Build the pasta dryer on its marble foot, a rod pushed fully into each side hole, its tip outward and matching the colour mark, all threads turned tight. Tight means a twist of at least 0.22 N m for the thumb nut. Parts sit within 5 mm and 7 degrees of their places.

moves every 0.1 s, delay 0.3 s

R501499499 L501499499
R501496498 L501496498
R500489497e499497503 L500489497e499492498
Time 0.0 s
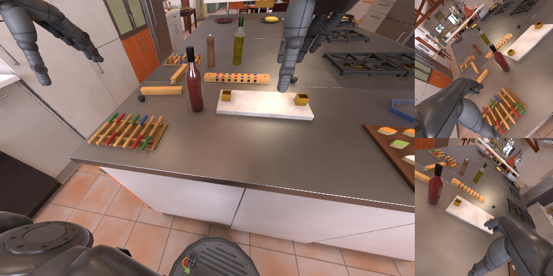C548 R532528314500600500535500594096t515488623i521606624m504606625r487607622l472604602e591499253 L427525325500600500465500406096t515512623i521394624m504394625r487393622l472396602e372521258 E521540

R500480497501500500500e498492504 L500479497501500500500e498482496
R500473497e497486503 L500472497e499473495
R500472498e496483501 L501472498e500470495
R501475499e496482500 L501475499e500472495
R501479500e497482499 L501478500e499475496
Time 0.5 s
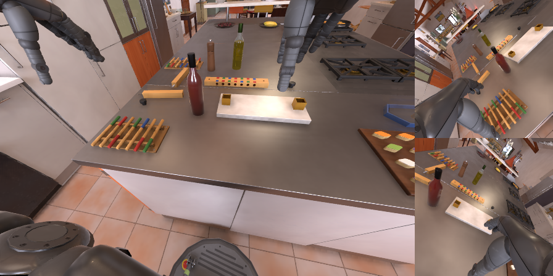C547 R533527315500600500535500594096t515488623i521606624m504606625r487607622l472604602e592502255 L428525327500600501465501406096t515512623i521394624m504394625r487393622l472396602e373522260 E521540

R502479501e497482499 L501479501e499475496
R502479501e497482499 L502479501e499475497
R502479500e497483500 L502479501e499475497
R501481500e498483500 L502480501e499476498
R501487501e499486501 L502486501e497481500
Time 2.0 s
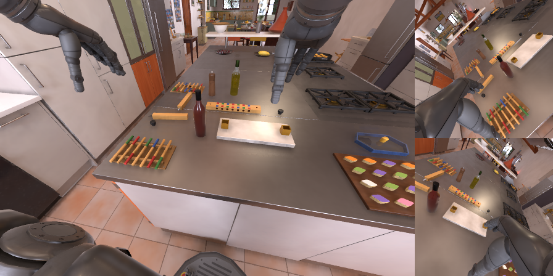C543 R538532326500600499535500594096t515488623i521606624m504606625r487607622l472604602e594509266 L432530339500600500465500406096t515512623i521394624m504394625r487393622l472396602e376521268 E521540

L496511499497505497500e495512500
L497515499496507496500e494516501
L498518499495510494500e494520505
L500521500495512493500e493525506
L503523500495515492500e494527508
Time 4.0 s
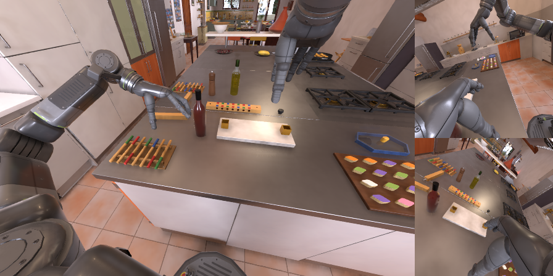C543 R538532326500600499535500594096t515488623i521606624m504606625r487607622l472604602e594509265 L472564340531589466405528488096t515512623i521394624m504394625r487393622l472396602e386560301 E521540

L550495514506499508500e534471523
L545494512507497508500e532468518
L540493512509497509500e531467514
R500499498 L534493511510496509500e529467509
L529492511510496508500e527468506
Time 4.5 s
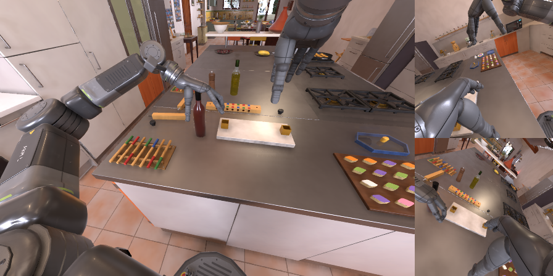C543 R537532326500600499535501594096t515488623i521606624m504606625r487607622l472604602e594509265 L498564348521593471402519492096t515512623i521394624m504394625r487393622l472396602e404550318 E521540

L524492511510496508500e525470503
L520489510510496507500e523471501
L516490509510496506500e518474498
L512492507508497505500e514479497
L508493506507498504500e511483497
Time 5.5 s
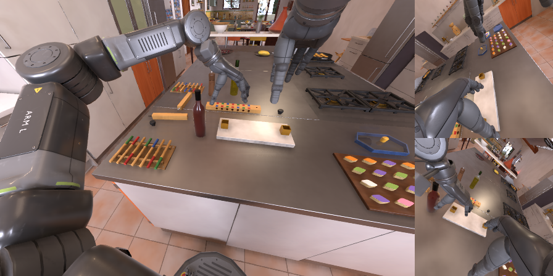C543 R537532326500600499535500594096t515488623i521606624m504606625r487607622l472604602e593509265 L517557360500600499401500484096t515512623i521394624m504394625r487393622l472396602e426524322 E521540

hold
L501498498
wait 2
L501498497
L501497497
hold
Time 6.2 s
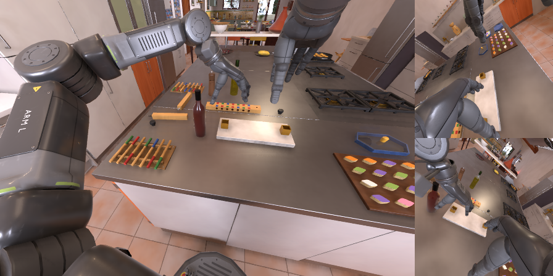C543 R537532326500600499535500594096t515488623i521606624m504606625r487607622l472604602e593509265 L517557360500600500401500484096t515512623i521394624m504394625r487393622l472396602e427523322 E521540

L501498498
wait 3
Lr500502500
Li501500500m501500500r500520501l501508504
Li502500500r501551487l503537506
Li502500500m502500500r502562457l507561486
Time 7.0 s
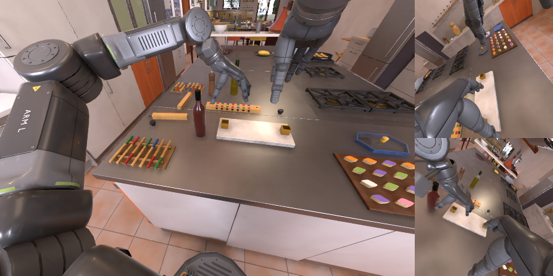C543 R537532326500600499535500594096t515488623i521606624m504606625r487607622l472604602e593509265 L517557360500600500401500484096t515512623i521394624m504394625r487393622l472396602e427522321 E521540

Lr502541448l506552460
Lr502514463l504526456
Lr501501487l500503475
Ll501500492
Lr500499496l501500495
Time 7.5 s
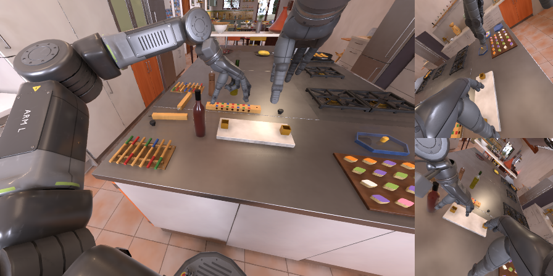C543 R537532326500600499535500594096t515488623i521606624m504606625r487607622l472604602e593509265 L517557360500600500401500484096t515512623i523394624m506394625r489460575l479461578e427522321 E521540

R499500498500500501500 Ll500500496
R496501498500499503500 Lr500500498
R492503497499499507500e503502499
R488506496498499511500e504501498
R483508494496499514500e504501498
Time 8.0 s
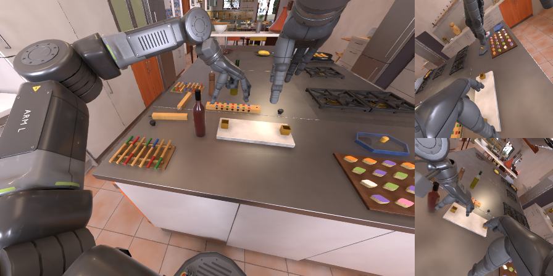C543 R536532326499600499535501594096t515488623i521606624m504606625r487607622l472604602e593510265 L517557360500600500401500484096t515512623i523394624m506394625r490460566l479461560e427523322 E521540

R478508493495499518500e505502498
R474508491493500522500e506504498
R470506488491501526500e508505497
R467503486489502529500e509505497
R464498484487504533500e510505496
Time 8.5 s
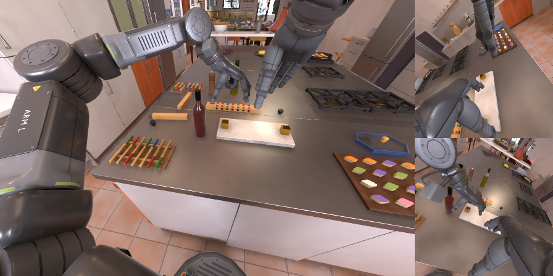C543 R527536324476597493532515594096t515488623i521606624m504606625r487607622l472604602e595510265 L517557360500600500401500484096t515512623i523394624m506394625r490460567l479461560e427522322 E521540

R463492484484507536500e510506496
R464485484481510539500e511507496
R467476487478512541500e512508495
R472469490474514543500e512507494
R480463497469517545500e513509494
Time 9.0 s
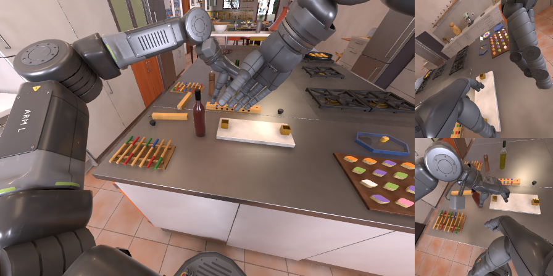C543 R507534317428566478520551584096t515488623i521606624m504606625r487607622l472604602e599512263 L517557360500600500401500484096t515512623i523394624m506394625r490460567l479461560e427522322 E521540

R489458506466520546500e513508493
R500457515463522546500e513509493
R512459525460523546500e513510493
R524465534458524546500e513510493
R535476541457525545500e513510492
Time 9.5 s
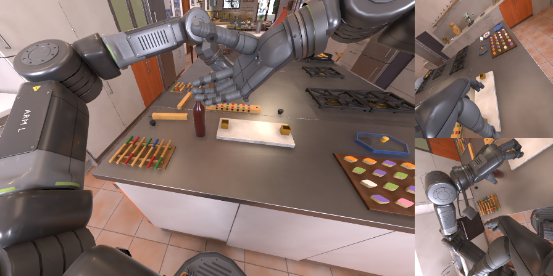C543 R495515316401487491485588545096t515488623i521606624m504606625r487607622l472604602e605516260 L517557360500600500401500484096t515512623i523394624m506394625r490460567l479461560e427522321 E521540

R545488546455527544500
R553503547454527543500
R559517544455527542500
R561532539456528540500
R562543531457528537500e510509492
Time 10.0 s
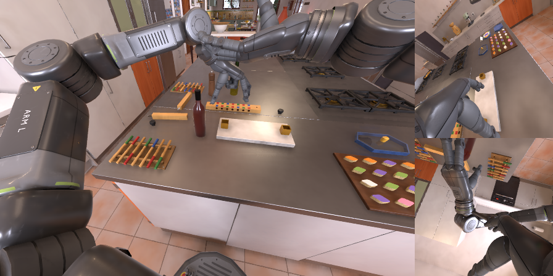C543 R512500339446442561427569501096t515488623i521606624m504606625r487607622l472604602e611520256 L517557360500600500401500484096t515512623i523394624m506394625r490460567l479461560e426523322 E521540

R559553521458528535500e509509493
R556561512460528533500e509508492
R550563501462527530500e507505492
R544562492465526526500
R537559484467525522500
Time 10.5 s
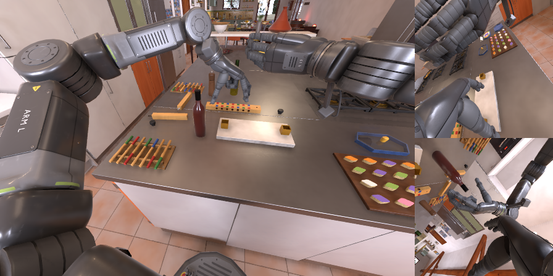C543 R545523357513494599402511514096t515488623i521606624m504606625r487607622l472604602e617525252 L517557360500600500401500484096t515512623i523394624m506394625r490460567l479461560e426523322 E521540

R530554479470523519500
R525548477474521516500
R520541476477518514500
R515534476481515511500
R511526479484512508500
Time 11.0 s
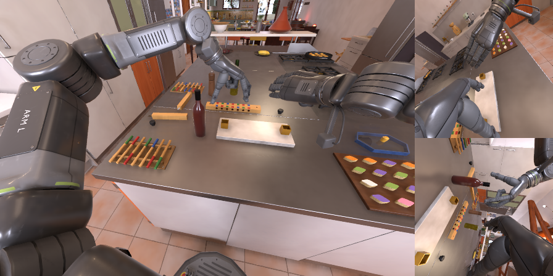C543 R566556351541558571417492555096t515488623i521606624m504606625r487607622l472604602e620528248 L517557360500600500401500484096t515512623i523394624m506394625r490460567l479461560e426522322 E521540

R507518483488509506500
R504511489492507504500
R501505494
R500501497
hold
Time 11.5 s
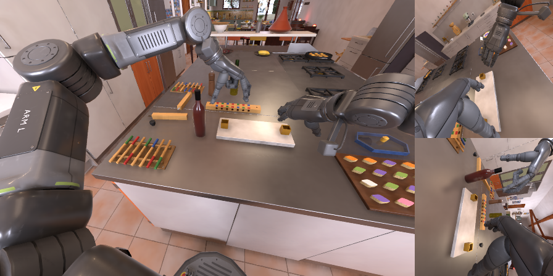C543 R573571340543581541432499574096t515488623i521606624m504606625r487607622l472604602e622530246 L517557360500600500401500484096t515512623i523394624m506394625r490460567l479461560e426522322 E521540

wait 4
R499498499
R499497499499500500500
hold
R500498499500500500500
hold
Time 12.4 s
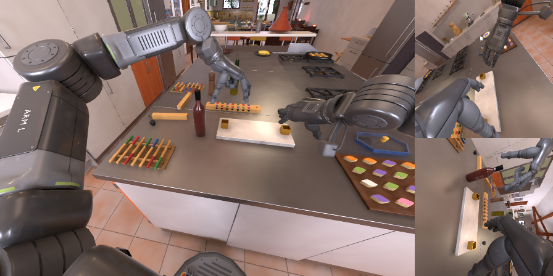C543 R573572339543582538434500575096t515488623i521606624m504606625r487607622l472604602e622530246 L517557360500600500401500484096t515512623i523394624m506394625r490460567l479461560e426522322 E521540

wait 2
Ri501500500r500494501l500499501
Ri502500500m501500500r500467498l502482507
Rm502500500r502439474l505451500
Ri502500500m502500500r502446453l507438474
Rr504471452l505458454
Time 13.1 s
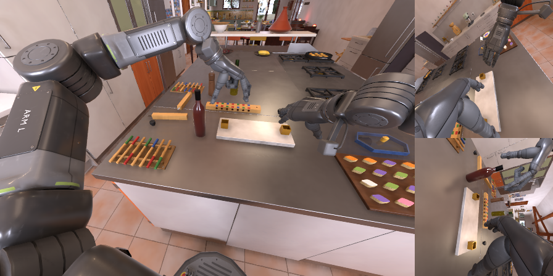C543 R573572339543582538434500575096t515488623i522605624m504606625r487602622l472603603e622530246 L517557360500600500401500484096t515512623i523394624m506394625r490460567l479461560e426522322 E521540

Rr502495473l504485462
Rr500499489l500501482
Rr500500495l501501494
Rl500500496 B500501500
Rl500500498 B499504499
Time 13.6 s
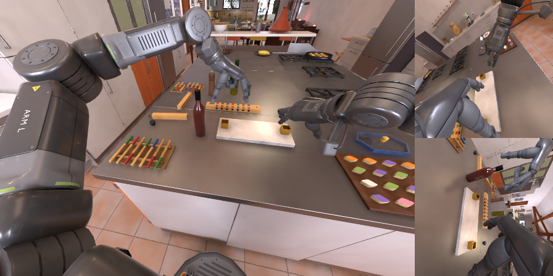C543 R573572339543582538434500575096t515488623i524605624m506606625r490541570l479538565e622530246 L517557360500600500401500484096t515512623i523394624m506394625r490460567l479461560e426522322 E521540

R499499499l500500499 B498510498
B496516497
B495522495
B494526494
B492532493
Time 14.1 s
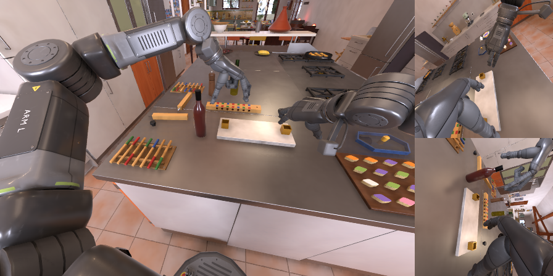C543 R573572339543582538434500575096t515488623i524605624m506606625r490540566l478539560e622530246 L517557360499600500401499484096t515512623i523394624m506394625r490460567l479461560e426522321 E521540

B491536493
B490541491
B490545491
B489550490
B488554489
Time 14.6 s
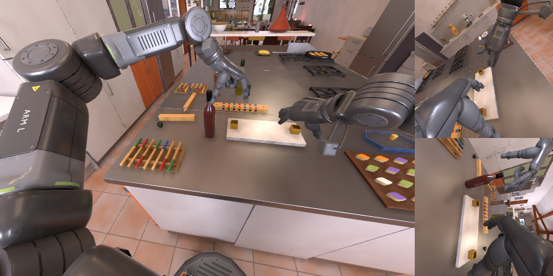C543 R573572339543582538434500575096t515488623i524605624m506606625r490540566l479539560e622530246 L517556360500600500401500484096t515512623i523394624m506394625r490460567l479461560e426522322 E521540

B487558487
B486560487
B485563487
B485565487
R499499499 B485567486
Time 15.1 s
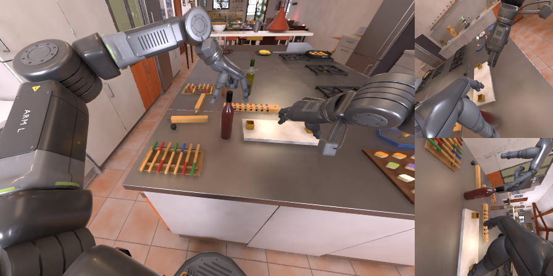C543 R573572339543582538434500575096t515488623i524605624m506606625r490540566l479539560e625530246 L517557360500600500401500484096t515512623i523394624m506394625r490460567l479461560e429522321 E521540

B485568485
B485569485
B484570485
B484571485
B484570485
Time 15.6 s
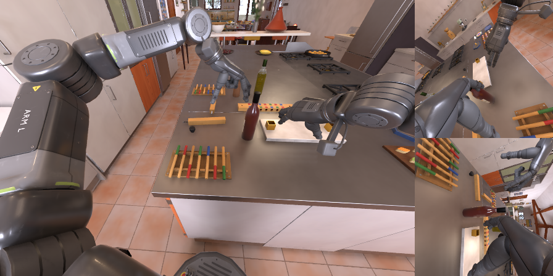C543 R573572339543582538434500575096t515488623i524605624m506606625r490540566l479539560e626530246 L517557360500600500401500484096t515512623i523394624m506394625r490460567l479461560e430522321 E521540

B484570486
B484567486
B485566486
B486564486
B486563487
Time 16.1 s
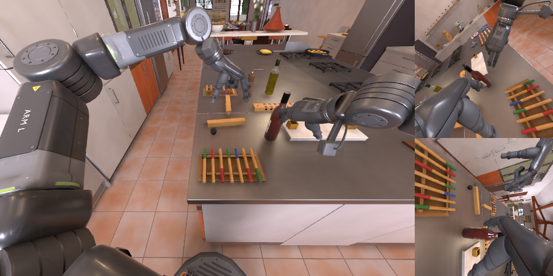C543 R573572339543582538434500575096t515488623i524605624m506606625r490540566l479539560e626530246 L517556360500600500401500484096t515512623i523394624m506394625r490460567l479461560e430522321 E521540

B486559488
B487556488
B488553489
B489549490
B490544491
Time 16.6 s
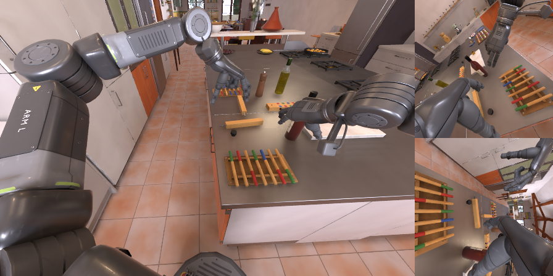C543 R573572339543582538434500575096t515488623i524605624m506606625r490540566l479539560e623530246 L517557360500600500401500484096t515512623i523394624m506394625r490460567l479461560e427522322 E521540

B491539491
B492535492
B493529494
B494525495
B495519496
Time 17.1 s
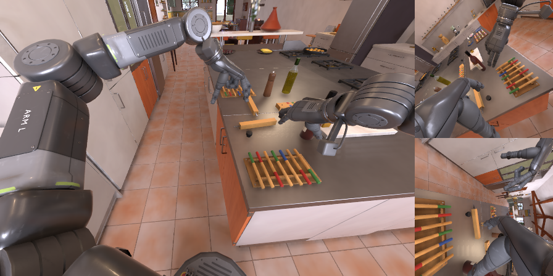C543 R573572339543582538434500575096t515488623i524605624m506606625r490540566l479539560e625530246 L517557360500600500401500484096t515512623i523394624m506394625r490460567l479461560e429522321 E521540

B497514497
B498508498
B500504499
B504505495
B511512487
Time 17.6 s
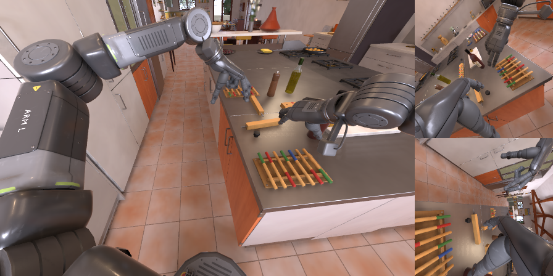C543 R573572339543582538434500575096t515488623i524605624m506606625r490540566l479539560e624530246 L517557360500600500401500484096t515512623i523394624m506394625r490460567l479461560e428522321 E521540

B518520477
B525528469
B531535462
B537541456
B541544451
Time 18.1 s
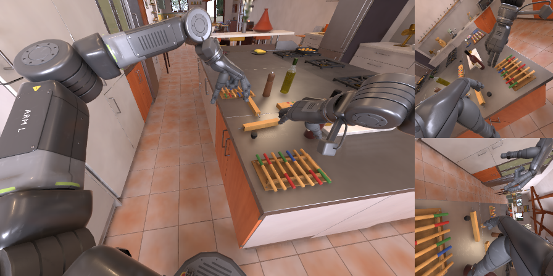C542 R573572339543582538434499575096t515488623i524605624m506606625r490540566l479539560e622530247 L517556360500600501401500484096t515512623i523394624m506394625r490460567l479461560e425523321 E521540

B544547447
B545548445
B546549444
B545547446
B543546448
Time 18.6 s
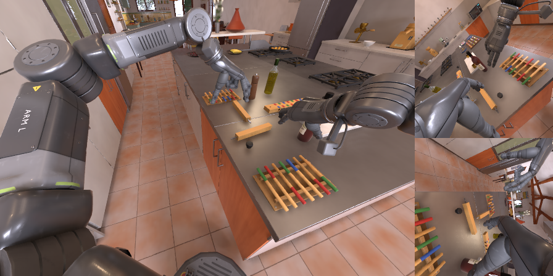C543 R573572339543582538434500575096t515488623i524605624m506606625r490540566l479539560e624530246 L517557360500600500401500484096t515512623i523394624m506394625r490460567l479461560e427523317 E521540

B539542453
B535539457
B529532464
B523525472
B516518480
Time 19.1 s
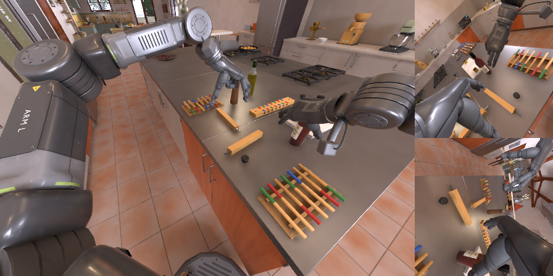C543 R573572338543582538434500575096t515488623i524605624m506606625r490540566l479539560e624530245 L517557359500600500401500484096t515512623i523394624m506394625r490460567l479461560e427522317 E521540

B509510489
hold
hold
hold
hold
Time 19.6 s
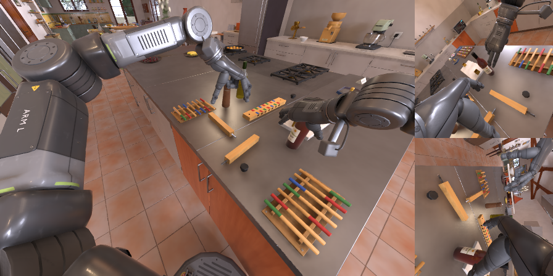C543 R573572338543582538434500575096t515488623i524605624m506606625r490540566l479539560e623530244 L517557359500600500401500484096t515512623i523394624m506394625r490460567l479461560e427522320 E521540

hold
hold
hold
hold
hold
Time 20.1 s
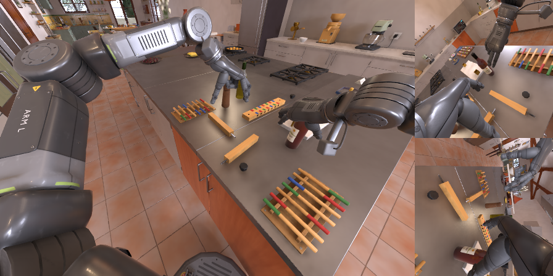C543 R573572339543582538434500575096t515488623i524605624m506606625r490540566l479539560e622530246 L517557360500600500401500484096t515512623i523394624m506394625r490460567l479461560e426522322 E521540

hold
hold
R495503502t500505501i500492501m500495500
R490509506t500510501i500486501m500489500
R481517512t500511501i500486500m500488500
R475523517t500513500i500489500m500488500
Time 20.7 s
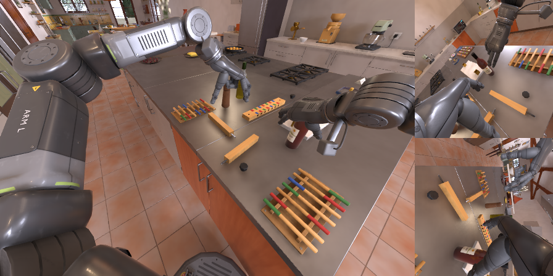C543 R573572339543582538434500575096t515488623i524605624m506606625r490540566l479539560e622530246 L517556360500600500401500484096t515512623i523394624m506394625r490460567l479461560e426522322 E521540

R471527519t500512500i500488500m500488500
R470529520t500512500i500488500m500488500
R469529520t500511500i500495500m500488500e478513532
R469528520t500504500i500497500m500495500e476512531
R470528520t500503500m500496500e474515530
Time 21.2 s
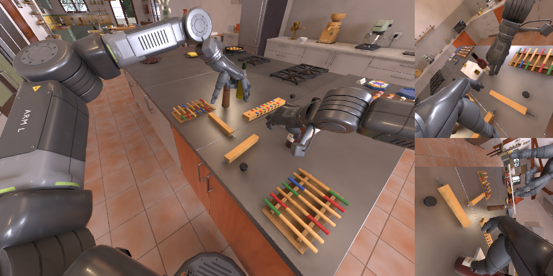C543 R564581345543582538434500575067t515505624i524585625m506589625r490540566l479539560e617533257 L517557360500600500401500484096t515512623i523394624m506394625r490460567l479461560e426522322 E521540

R470528520m500499500e474518528
R471527519t500509499i499495499m500495499r500500498l500500498e474517525
R473525517t499500500i500499500m500499500r500500499l501500500
R480519513t500507500i500497500m500496500l500500499
R487511508t500498500i500502500m500501500r500500501l500500501
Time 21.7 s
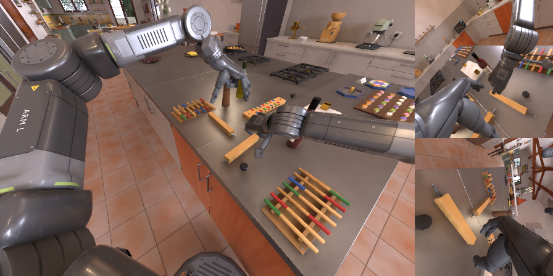C543 R548596356543582537434500575049t515514624i524578625m506578625r490540566l479539560e604540272 L517556359500600500401500484096t515512623i523394624m506394625r490460567l479461560e426522321 E521540

R494505503
Rt500497500i500502500
Rm500501500
hold
hold
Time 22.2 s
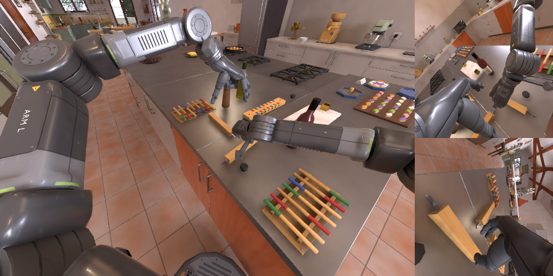C543 R539605362543582538434500575044t515518624i523576625m506576625r490540566l478539560e595546279 L517557359500600500401500484096t515512623i523394624m506394625r490460567l479461560e427522321 E521540

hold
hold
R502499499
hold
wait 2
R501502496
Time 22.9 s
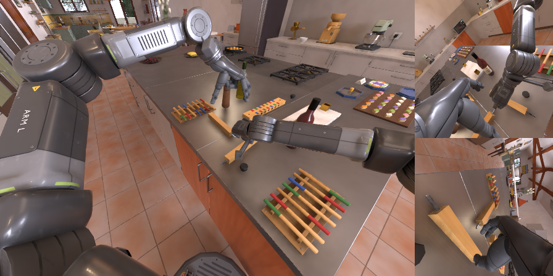C543 R539605362543582538434500575046t515516624i524577625m506577625r490540566l478539560e595547279 L517557359500600500401500484096t515512623i523394624m506394625r490460567l479461560e427522321 E521540

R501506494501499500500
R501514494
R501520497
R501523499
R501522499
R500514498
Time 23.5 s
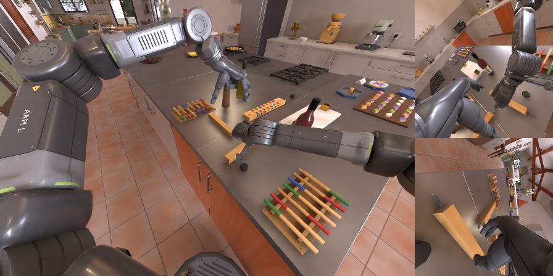C543 R539608361543582539433500574046t515516624i524577625m506577625r490540566l478539560e596549279 L517557359500600500401500484096t515512623i523394624m506394625r490460567l479461560e427522321 E521540

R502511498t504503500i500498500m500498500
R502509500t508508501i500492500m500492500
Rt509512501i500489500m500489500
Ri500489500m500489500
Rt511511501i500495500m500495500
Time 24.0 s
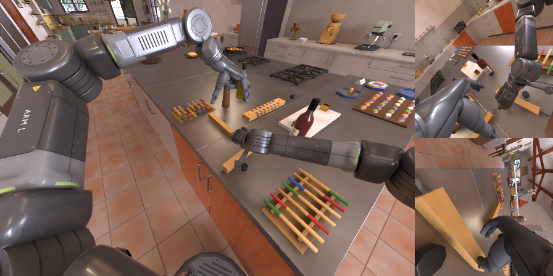C543 R539616362543581539433500574045t506516623i524577625m506577625r490540566l478539560e596554280 L517557360500600500401500484096t515512623i523394624m506394625r490460567l479461560e427523322 E521540

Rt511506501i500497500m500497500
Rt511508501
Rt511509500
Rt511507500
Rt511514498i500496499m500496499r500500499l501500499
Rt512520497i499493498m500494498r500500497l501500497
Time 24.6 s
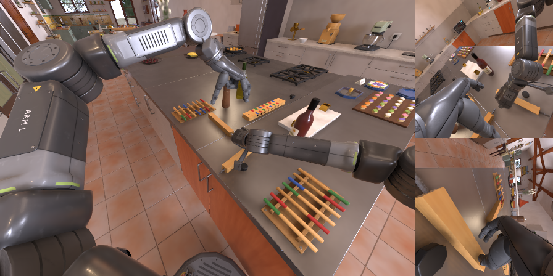C543 R539616362544581539433500574028t504521624i524564625m506564625r490540566l478539560e596554281 L517557360500600500401500484096t515512623i523394624m506394625r490460567l479461560e427523322 E521540

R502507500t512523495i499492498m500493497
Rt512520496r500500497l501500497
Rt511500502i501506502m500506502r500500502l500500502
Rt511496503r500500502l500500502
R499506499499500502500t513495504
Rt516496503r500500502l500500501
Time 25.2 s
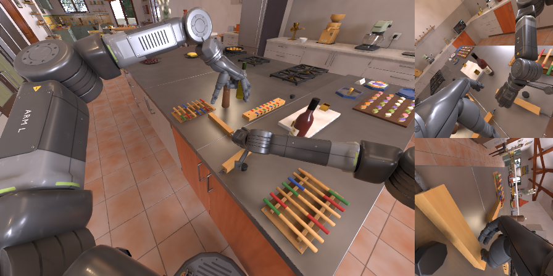C543 R540616362544581539433500575006t505535621i523556623m506556622r490540563l479539557e596554280 L517557360500600500401500484096t515512623i523394624m506394625r490460567l479461560e427523322 E521540

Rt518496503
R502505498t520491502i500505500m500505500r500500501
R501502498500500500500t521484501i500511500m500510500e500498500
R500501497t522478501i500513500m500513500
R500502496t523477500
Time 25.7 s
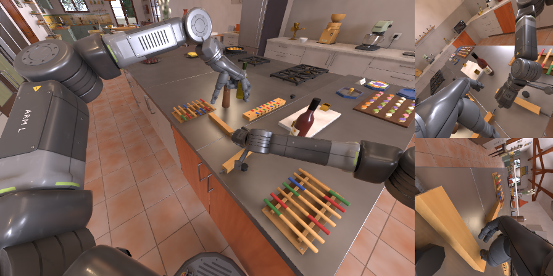C543 R540616362543581539433500574017t505532623i524563626m506564625r490540566l479539559e596554280 L517557360500600500401500484096t515512623i523394624m506394625r490460567l479461560e427523322 E521540

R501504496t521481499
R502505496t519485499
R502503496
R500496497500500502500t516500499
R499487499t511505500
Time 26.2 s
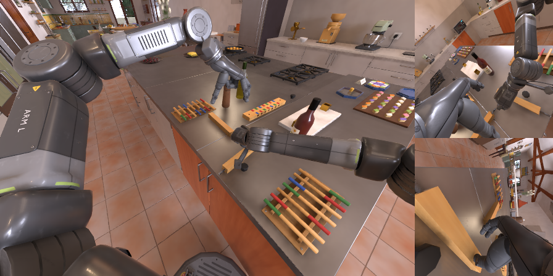C543 R539614362544580540433500574048t515514624i524577626m506577625r490540566l479539559e596552280 L517557360500600500401500484096t515512623i523394624m506394625r490460567l479461560e427522321 E521540

R499476499t505507500
R500474498500501501500t497508501
R501482498t489507501
R502492498t487506501
R502497499500500501500t489504500
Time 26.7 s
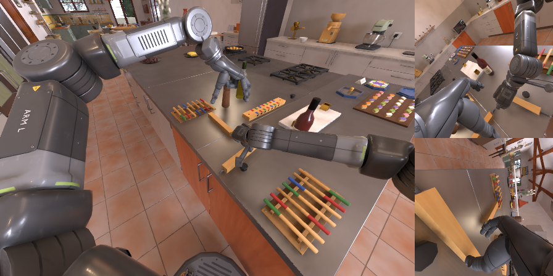C543 R539610361543581539433500574055t531508624i524577626m506578625r490540566l479539559e596549279 L517557360500600500401500484096t515512623i523394624m506394625r490460567l479461560e427522321 E521540

hold
hold
hold
R505492497t499497500i500503500m500503500 L500505504502499501500t500497501i500506501m500503500
R512483494t499491500i500509500m500508500e509486492 L500513512505497502500t500492501i500511501m500508500
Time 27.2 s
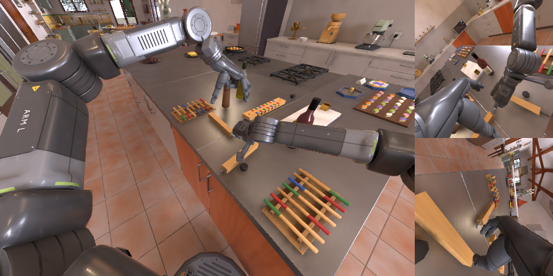C543 R540605361543582539433500574047t516516624i524577626m506578625r490540566l479539559e597547279 L517556360500600500401500484096t515512623i523394624m506394625r490460567l479461560e426522321 E521540

R523468490t500486500i500514500m500513500 L501525524509494503500t500488501i501514501m500512500
R530458487m500511500 L501534533512492504500t500489500i501512500m500512500
R536450485t500493500m500507500 L500542539514491505500t500489500i500511500m500512500
R537448485i500502500 L500542541515491505500t500488500i500511500m500512500e514506506
R537446485 L500544543516491506500t500486500i500510500m500512500
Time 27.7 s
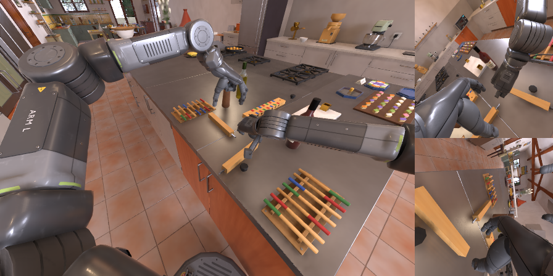C543 R546597359543582539433500574068t515506625i524589626m506588625r490540566l479539559e601542275 L517564367497600508402499478081t515502624i524408626m506404625r490460567l479461560e427523322 E521540

R533447485e516476472 L500542543516491506500t500495500i500505500m500505500
R522447490e507476480 L500544543516491505500t500496500i500503500m500505500
R507447497e496477492 L500543543516490505500t500501500m500501500
R487447505e483475505 L500543542515491505500t500494499i500504499m500504499r500500499l500500499
R471447510 L500539538514492505500t500499500i500500499m500502500e529526509
